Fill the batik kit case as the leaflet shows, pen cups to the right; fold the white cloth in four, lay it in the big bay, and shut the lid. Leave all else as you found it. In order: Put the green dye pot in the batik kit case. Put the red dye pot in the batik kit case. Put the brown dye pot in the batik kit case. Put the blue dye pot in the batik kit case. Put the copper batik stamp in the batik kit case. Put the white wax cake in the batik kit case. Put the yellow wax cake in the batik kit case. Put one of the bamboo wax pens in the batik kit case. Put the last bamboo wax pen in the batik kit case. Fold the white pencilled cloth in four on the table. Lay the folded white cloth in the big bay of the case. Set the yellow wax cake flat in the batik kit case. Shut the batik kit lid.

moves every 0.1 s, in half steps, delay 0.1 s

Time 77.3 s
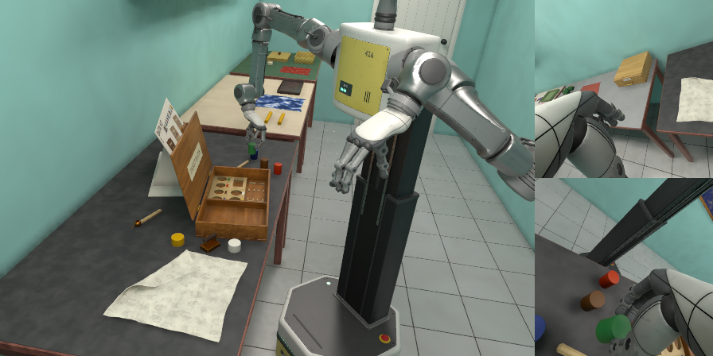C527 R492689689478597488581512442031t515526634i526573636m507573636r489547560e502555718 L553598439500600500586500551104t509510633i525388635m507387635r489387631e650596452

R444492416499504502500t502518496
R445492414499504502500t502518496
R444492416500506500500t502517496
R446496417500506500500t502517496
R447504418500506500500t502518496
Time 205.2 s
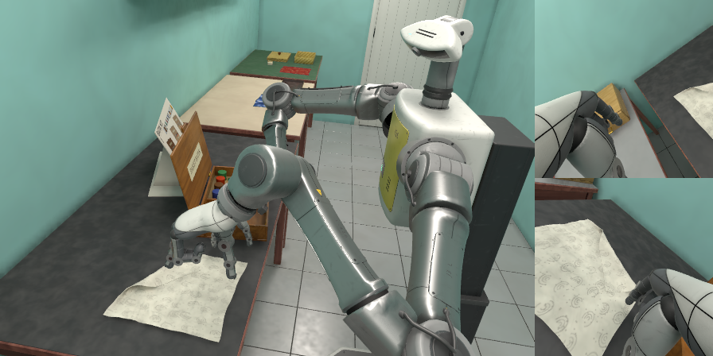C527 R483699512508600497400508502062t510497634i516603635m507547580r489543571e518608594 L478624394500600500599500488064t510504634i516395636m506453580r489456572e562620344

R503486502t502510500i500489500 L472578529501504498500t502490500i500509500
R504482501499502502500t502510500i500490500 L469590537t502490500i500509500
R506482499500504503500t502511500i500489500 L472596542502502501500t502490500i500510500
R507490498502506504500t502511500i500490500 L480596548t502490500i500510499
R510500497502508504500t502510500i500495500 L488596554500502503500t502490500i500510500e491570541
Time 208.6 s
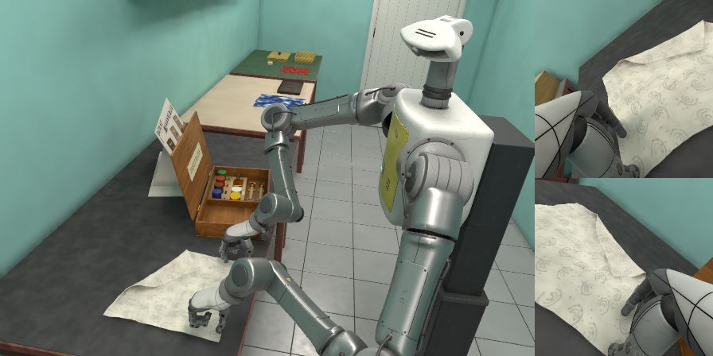C527 R487714510500600500402500518026t514521634i517580635m507547580r489543571e518624585 L474714443500600500598500482026t514478634i517420635m507453580r489456572e566673381

R502512501 L502512501
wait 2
R502504501
hold
Rt500501500i499499500 Lt500499500i499501500
R502502501t501504500i500496500 Lt501496500i500504500
R502500501 L502500501
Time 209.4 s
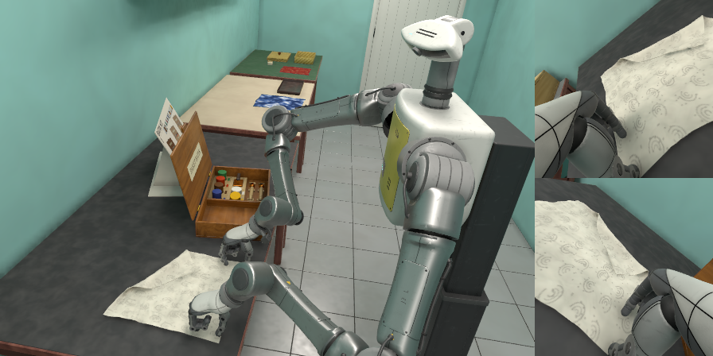C527 R487716510500600500402500518026t514521634i516580635m507547580r489543571e518625584 L474716443499600500598501482026t514478634i516420635m507453580r489456572e567674382

Ri500495500 Li500504500
Rt501503500i500495500 Lt501497500i500505500
Rt501503501i500495500 Lt501497500
Ri500494500 Li500505500
Rt501504500i500494500 Lt501497500i500505500
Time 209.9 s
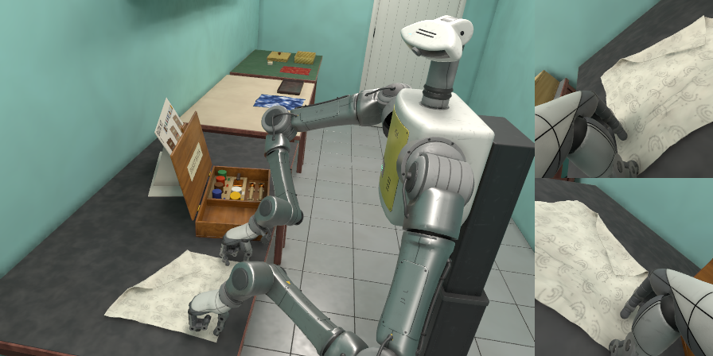C527 R487716510500600500402500518018t514526634i516573636m507547580r489543571e518625584 L474716443499600500598501482018t515473634i516425636m507453580r489456572e567674382

R502502501t501505500i500494500 Lt500497500i500505500
Rt501506500i500494500 Li500506500
Ri501493500 L503502500t500497501i500506500
Rt501505500i501493500 Lt500497501i500507500
Rt501505500i501492500 Lt501496500i501507499
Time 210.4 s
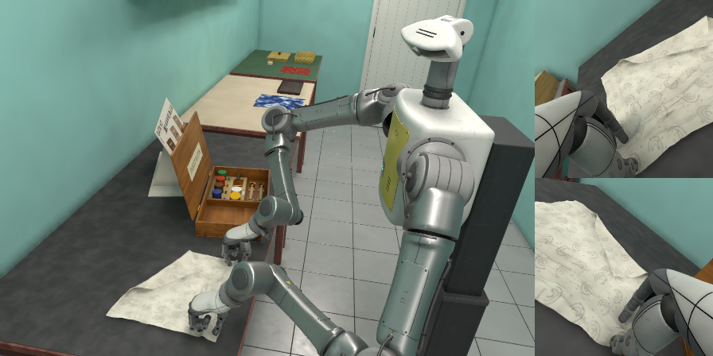C527 R487716510500600500402500518010t515531635i517567636m507547580r489543571e518625584 L474716443499600500598501482012t515470635i516430636m507453580r489456572e567674382

Rt501505500i501492499 Lt501494500i501508500
Rt501505500i501490499 Lt501493500i501507500
Rt501505500i501491499 Li501506500
R503504502t501506500i501492498 Lt501493499i501508499
Rt501506500i501494498 Lt501492499i501508499
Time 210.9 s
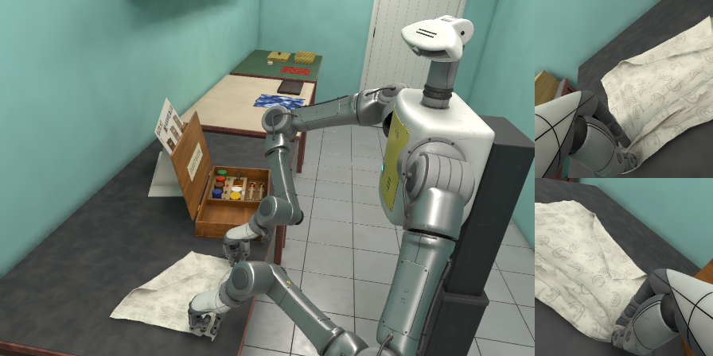C527 R487716509500600500402500518000t516538635i518556636m507547580r489543571e518625584 L474715443499600500598501482002t516464635i517439636m507453580r489456572e567674382

Rt500503499i500499500 Li501508498
Rt501513496i502488496m500500498r500500499 Lt501493499i500503499
Rt502523491i504477490m500500496r500500497 Lt501492497i501509497
Rt504530487i506470485 Lt502482493i503518493m500500497r500500497
Rt504531487m500500497r500500497 Lt503472488i505528487
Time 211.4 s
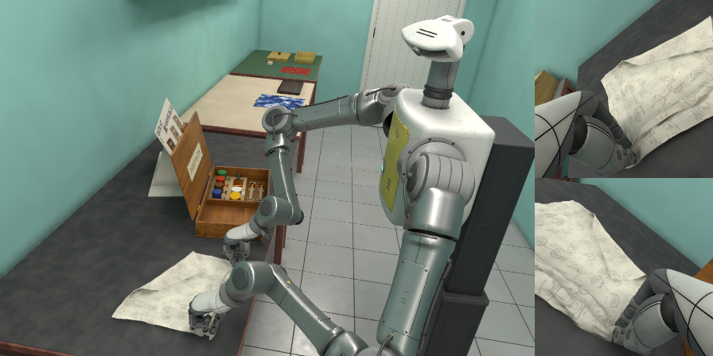C527 R487716509500600500402500518000t517540635i518554635m507547577r489543569e518625584 L474715443500600500598500482000t517461635i518444636m507453579r489456571e567674382

Rt503530487m500500497r500500497 Lt504470487i506529486m500500496r500500497
R502496501t504530487m500500497r500500497 L503496500t504470487m500500497r500500497
R502486501t504530487m500500497r500500497 L503486500t504470487m500500497r500500497
R500466503t504530487m500500497r500501497 L502468501t504469487i506528486m500500497r500500497
R502446501t504530487m500500497r500501497e491464508 L502448501t504469487m500500497r500499497
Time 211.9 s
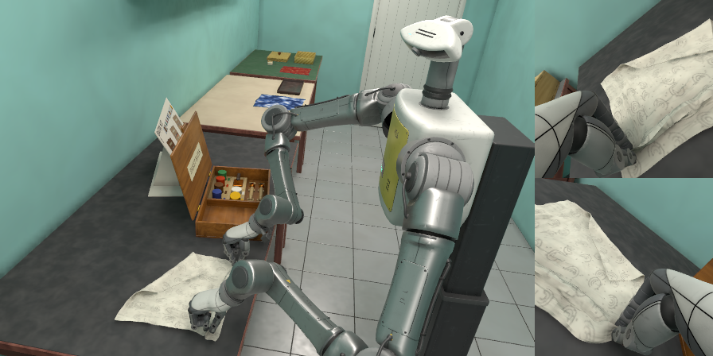C527 R487712510500600500402500518000t517540635i518554635m507547572r489544564e518624585 L474713443500600500598500482000t517461635i518445635m507453574r489456566e566673381

R504446501t504530487m500500497r500501497e491464505 L502444501t504469487m500500497r500499497
R503458500t504530487m500501497e492470504 L502456501t504469487m500500497r500499497
R502474501t504530487r500501498 L503474502t504469487m500500497r500499497
Rt504530487m500501498 L502488501t504469486i506529485m500499497
Rt504530487m500501499r500502499 Lt504469486r500499498
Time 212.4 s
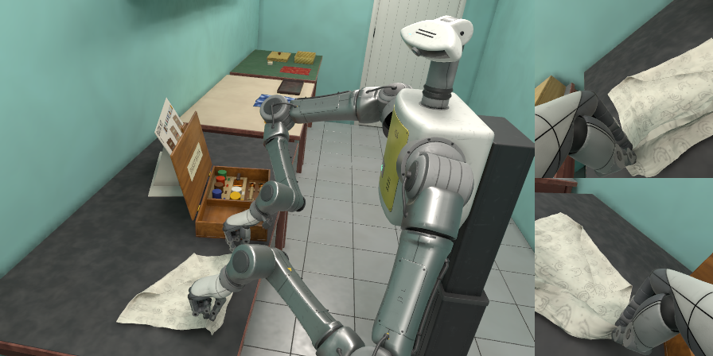C527 R487703510500600500402500518000t517540635i518554635m507548569r489545561e516617586 L474703443500600500598500482000t517460635i518445635m507453570r489455561e563671380

Rt504530487 Lt504469486
Rt504530487 Lt504469486
Rt504530487 Lt504469486
Rt504530487 Lt504469486
R500492503t504530487 L502490501t504469486
R498480503t504530487 L499478502t504469486
R495456503t504530487 L494458501t504469486e472484493
